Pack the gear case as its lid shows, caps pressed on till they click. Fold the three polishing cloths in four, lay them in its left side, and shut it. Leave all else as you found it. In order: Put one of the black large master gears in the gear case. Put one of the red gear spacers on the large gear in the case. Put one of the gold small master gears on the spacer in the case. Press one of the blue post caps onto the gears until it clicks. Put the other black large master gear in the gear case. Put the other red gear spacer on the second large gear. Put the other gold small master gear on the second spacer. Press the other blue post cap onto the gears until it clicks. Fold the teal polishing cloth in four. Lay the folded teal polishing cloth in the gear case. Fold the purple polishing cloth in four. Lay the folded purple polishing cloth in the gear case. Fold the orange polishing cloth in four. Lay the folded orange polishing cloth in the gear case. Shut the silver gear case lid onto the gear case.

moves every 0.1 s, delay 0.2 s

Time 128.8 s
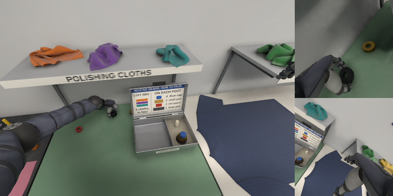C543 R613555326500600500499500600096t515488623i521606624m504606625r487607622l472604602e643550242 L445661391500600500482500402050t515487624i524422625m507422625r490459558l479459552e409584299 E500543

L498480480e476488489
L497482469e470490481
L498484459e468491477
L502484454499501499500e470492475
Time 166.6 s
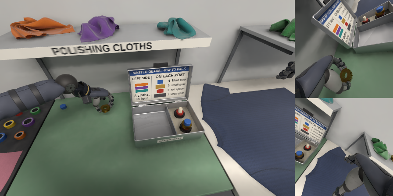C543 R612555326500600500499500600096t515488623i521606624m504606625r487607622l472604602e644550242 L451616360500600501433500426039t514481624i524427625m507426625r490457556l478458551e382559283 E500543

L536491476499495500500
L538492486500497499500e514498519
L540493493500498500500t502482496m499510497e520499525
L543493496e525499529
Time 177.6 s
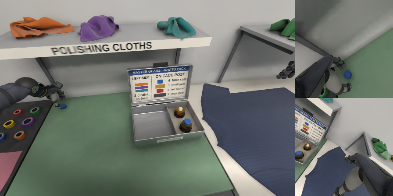C543 R613554326500600500499500600096t515488623i521606624m504606625r487607622l472604602e643549241 L381625379500600500524500403050t515486624i524420625m506420625r490460566l478461559e378561277 E500543

L497503504
hold
hold
hold
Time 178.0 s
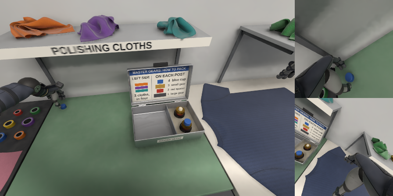C543 R613554326500600500499500600096t515488623i521606624m504606625r487607622l472604602e643549241 L378628382500600499525499403050t515486624i524420625m506420625r490460566l478461559e380562280 E500543

L500503500
L500507500
L500508499
L499508499
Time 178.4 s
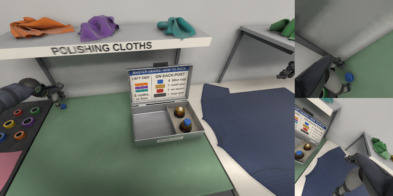C543 R613554326500600500499500600096t515488623i521606624m504606625r487607622l472604602e643549241 L378629382500600500525500403050t515486624i524420625m506420625r490460566l478461559e380562280 E500543

L499509499e501500500
L500508500
L500506500
L501506499
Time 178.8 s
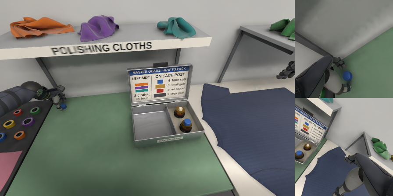C543 R613554326500600500499500600096t515488623i521606624m504606625r487607622l472604602e643549242 L378632382500600500525500403050t515486624i524420625m506420625r490460566l478461559e381563281 E500543

hold
L500501500
hold
hold
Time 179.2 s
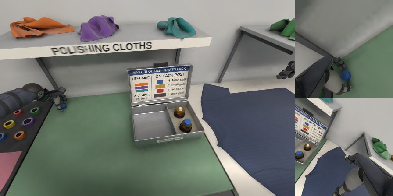C543 R613555326500600500499500600096t515488623i521606624m504606625r487607622l472604602e643549242 L378635382500600500525500403050t515486624i524420625m506420625r490460566l478461559e381564281 E500543

Lt500495500i500504500m500504500
Li500505500
Lt500495500m500504500
Lt500496500i500505500m500504500
Lt500496500i500504500m500504500
Lt500496500i500504500m500504500
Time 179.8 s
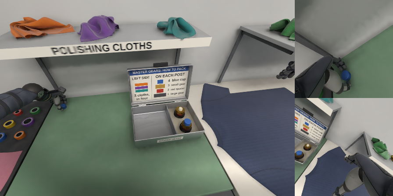C543 R613555326500600500499500600096t515488623i521606624m504606625r487607622l472604602e643549242 L378635382500600500525500403042t515481624i524425625m506424625r490460566l478461559e381564281 E500543

Lt500496500i500504500m500504500
Lt500496500i500504500m500504500
Lt500496500i500504500m500504500
Lt500496500i500504500m500504500
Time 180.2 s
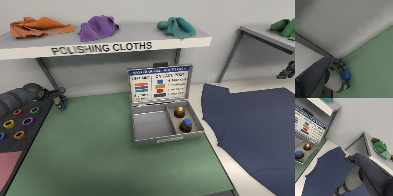C543 R613555326500600500499500600096t515488623i521606624m504606625r487607622l472604602e643549242 L378635382500600500525500403032t515477624i524430625m506429625r490460566l478461559e381564281 E500543

Lt500501500i500499500m500504500
Lt501488497i499505499m500505499r500500499l501500499
Lt502474492i498511497m500510496r500500497l501500497
Lt503469489i498514496m500512495
